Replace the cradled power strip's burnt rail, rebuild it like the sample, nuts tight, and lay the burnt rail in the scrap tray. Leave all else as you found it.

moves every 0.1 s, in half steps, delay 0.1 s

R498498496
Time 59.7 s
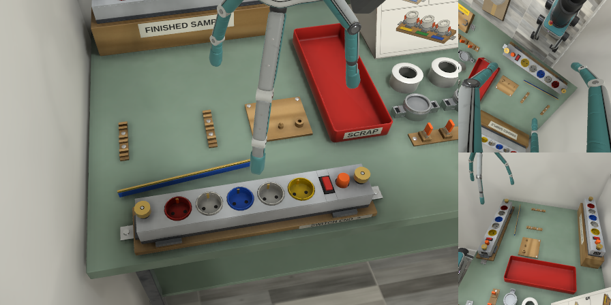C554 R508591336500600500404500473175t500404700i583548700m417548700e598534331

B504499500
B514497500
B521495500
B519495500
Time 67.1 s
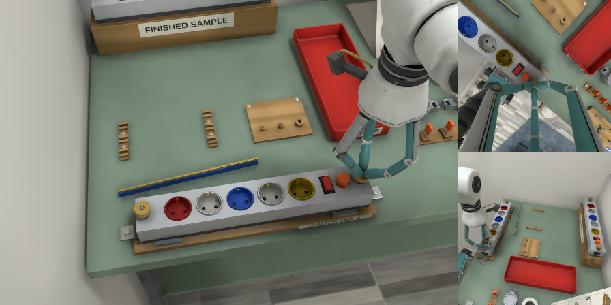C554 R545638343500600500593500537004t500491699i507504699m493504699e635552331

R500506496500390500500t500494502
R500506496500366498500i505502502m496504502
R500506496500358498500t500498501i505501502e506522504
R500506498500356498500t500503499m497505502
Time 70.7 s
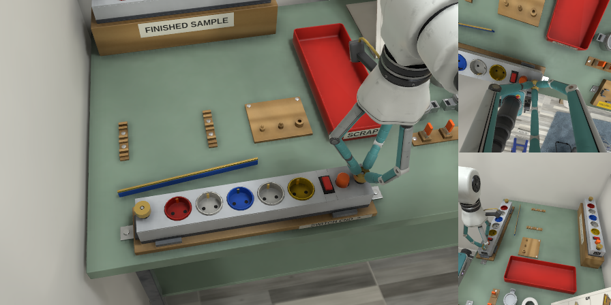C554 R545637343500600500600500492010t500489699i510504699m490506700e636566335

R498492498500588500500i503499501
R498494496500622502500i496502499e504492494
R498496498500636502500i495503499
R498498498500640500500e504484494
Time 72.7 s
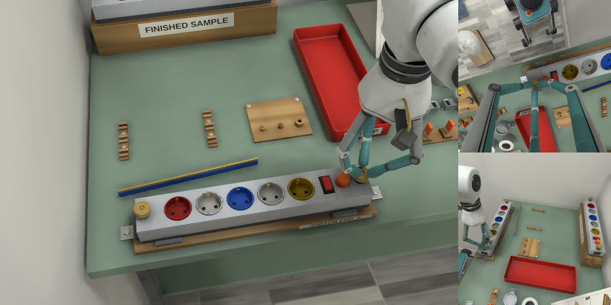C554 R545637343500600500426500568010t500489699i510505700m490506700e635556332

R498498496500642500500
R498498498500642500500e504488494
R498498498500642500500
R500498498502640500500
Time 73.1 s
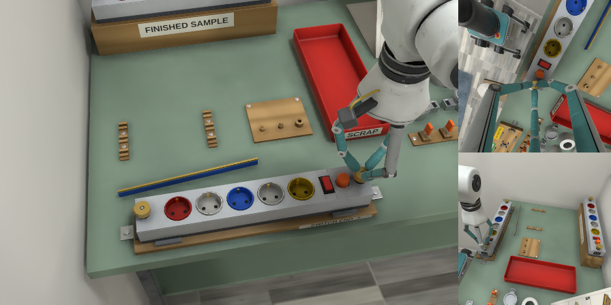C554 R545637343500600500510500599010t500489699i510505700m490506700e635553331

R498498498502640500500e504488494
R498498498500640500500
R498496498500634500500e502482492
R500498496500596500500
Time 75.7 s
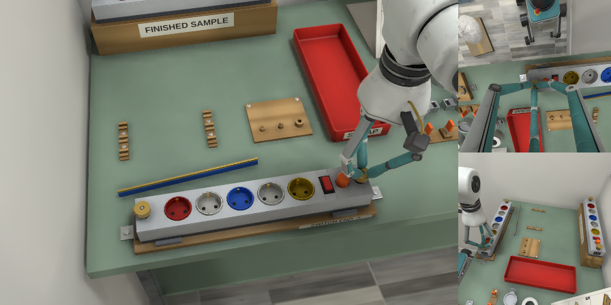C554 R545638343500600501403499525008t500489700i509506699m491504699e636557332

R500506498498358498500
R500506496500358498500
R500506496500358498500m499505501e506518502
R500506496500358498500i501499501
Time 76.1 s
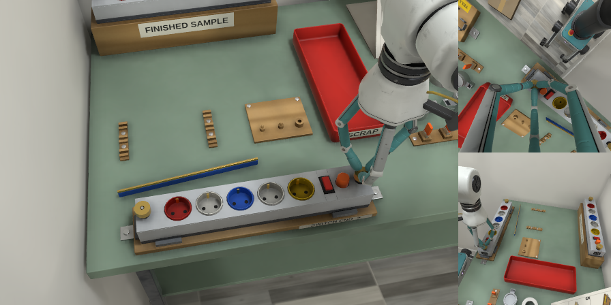C554 R545637343500600500411500455008t500489700i510506700m492504700e636559333

R500508498500358498500
R500508498500358498500m498504501e504518502
R500506498500358500500m498504501e504518500
R500506498500356500500
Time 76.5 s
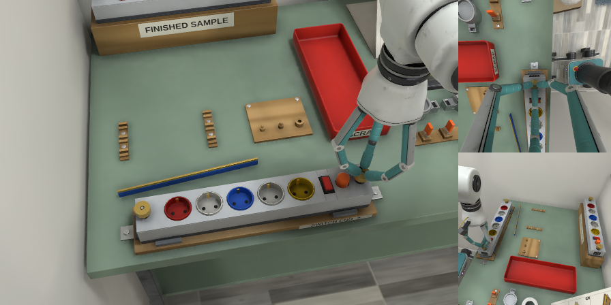C554 R545637343500600500482500402008t500490699i509506700m492506699e636561334

R500506498500356500500m497504501e506520500
R500506498500358500500i501498501m497503501
R498506498500358500500e504516500
R498506498500358500500
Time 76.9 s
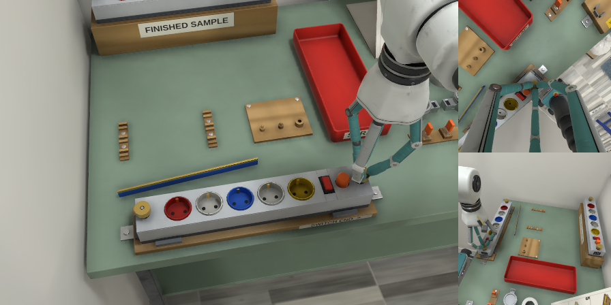C554 R545637343500600500552500415009t500490699i509506699m491507699e636563334

R498506498500358500500e504516500
R498506496500382500500i502497501m497502501
R498506496500426500500m497501501
Ri503496501
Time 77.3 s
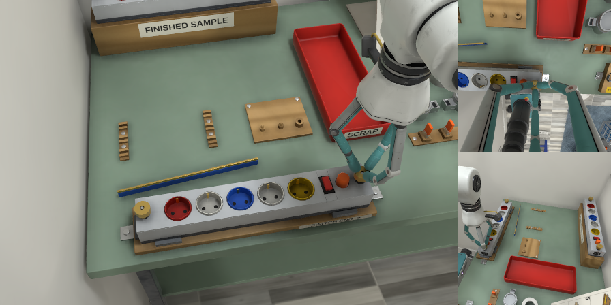C554 R545637343500600500599500483009t500490699i508506699m491507699e636565334

Rm497501502
hold
Rm497500502
Ri503496501
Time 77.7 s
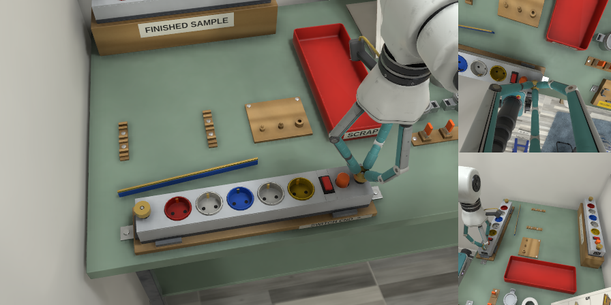C554 R545637343500600501600500492008t500490699i509505700m491506699e636565334

R498500498
R498494498500506500500i503497501
R498492498500544500500i503498501
R498494496500590500500i502500500m497499501e508488494
R500496496500622500500i498503499m499499500
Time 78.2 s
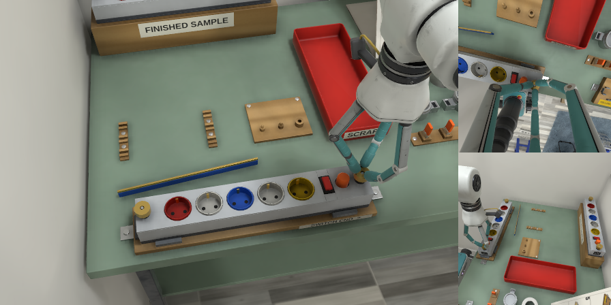C554 R545637343500600500599500485010t500490699i512502700m490506701e636565334

R500496496500636500500m502499499
R500498498500640500500e506490494
R498498498500640500500i499501500m502500499
R498498498502640500500
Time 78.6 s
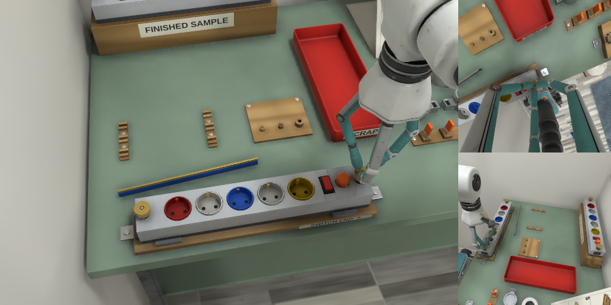C554 R545637343500600500554500416009t500490699i510505699m490505700e636562334

R498498498502640500500e506486494
R498498498500640500500
R498498498500642500500
R498500496500642500500
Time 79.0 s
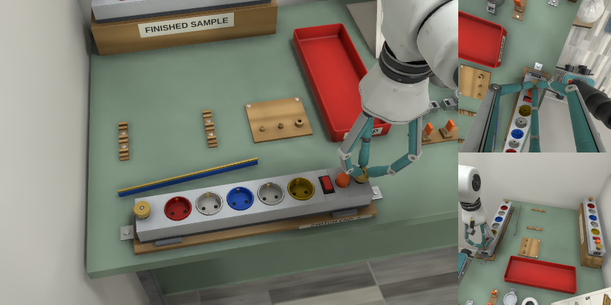C554 R545636343500600500485500401008t500490699i509505700m491505700e636560333

R498498498500642500500
R498496498500640500500
R500496498500640500500
R500498498500640500500e503478490
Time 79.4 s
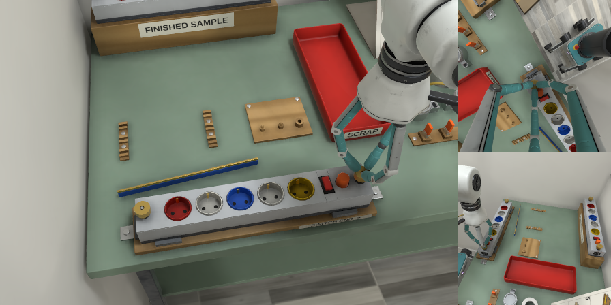C554 R545637343500600500417500444008t500490699i509505700m491505700e636559333

R500498498500640500500
R498498496500640500500e503474490
R498498496500642500500
R498498498500642500500
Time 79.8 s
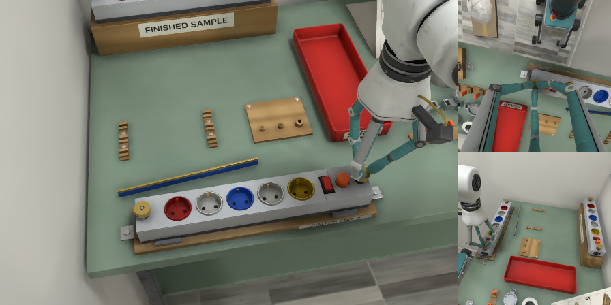C554 R545637343500600500403500523008t500490699i509505700m491505700e635556332

R498498498500640500500e500486494
R498498498502640500500
R500498498500640500500
R500498498500642500500e504486492
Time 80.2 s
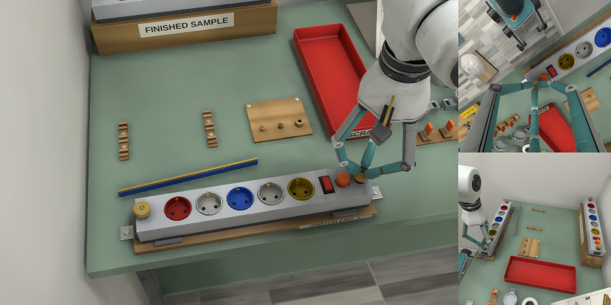C554 R545637343500600500451500587008t500490699i509505700m491505700e635553331

R500498496500642500500
R498498496500640500500
R498498496500640500500
R498498498500640500500e502488494
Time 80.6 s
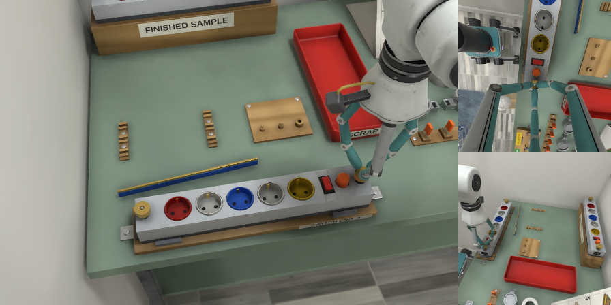C554 R545637343500600500531500595008t500490699i509505700m491505700e635550331

R498496498502634500500
R498496498502596500500
hold
R500498498500518500500
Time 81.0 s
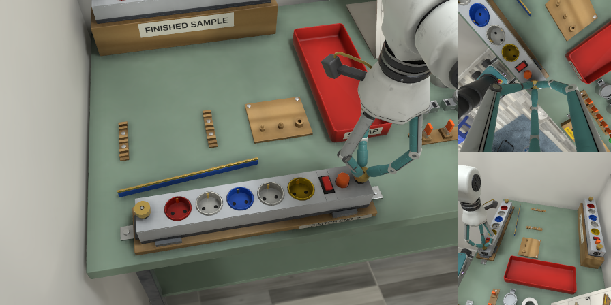C554 R545636343500600500588500548008t500490699i509505700m491505700e634548330

hold
hold
hold
R498506498
R498512498500492500500
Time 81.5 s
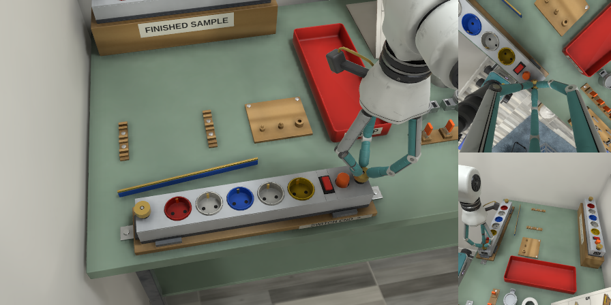C554 R545636343500600500591500541008t500490699i509505700m491505700e634547330

R498512496500454500500e504510502
R498508496500410500500e504512502
R498506496500378500500e506520504
R500506498500364498500t500499500
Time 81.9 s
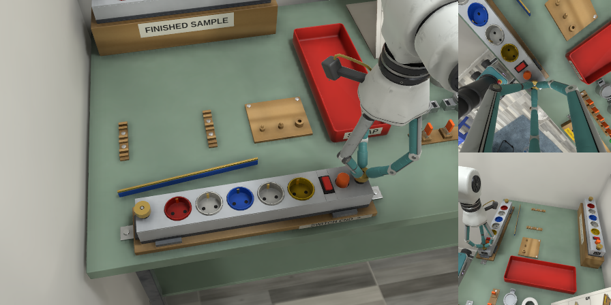C554 R545637343500600500580500560008t500490699i508506699m490505699e634548330

R500506498500360498500i502499500e510522503
R500506498500358500500i502499501
R498506496498358500500i502499501m500503501
R498506496498358500500e508524504
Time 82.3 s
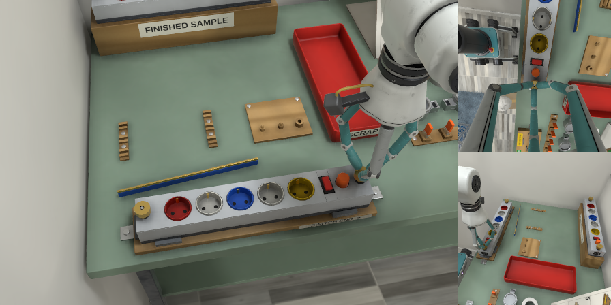C554 R545637343500600501503499600008t500489699i508506699m491503699e635552331

R498506496500358498500m500504501
R498506496500356498500
R500506496500356498500e508518502
R500506496498358498500i503499502m500505502
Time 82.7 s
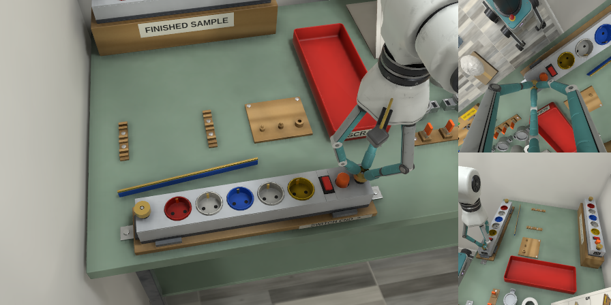C554 R545637343500600501436499577008t500489699i508506699m491504699e635554332

R500506496498358498500t500501500m500505502
R500506496498358498500e508520502
R500506496500358498500
R500506496500358498500
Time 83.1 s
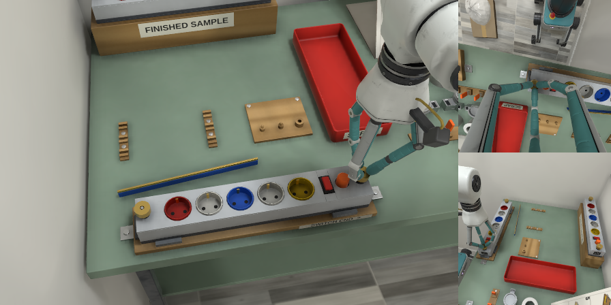C554 R545637343500600500400500505008t500489699i509505699m492505699e635556332

R500508496500358498500m498503501e506520504
R500508498500358498500e506514502
R500508498500358498500i503498501e506518502
R500506498500358500500e504520500
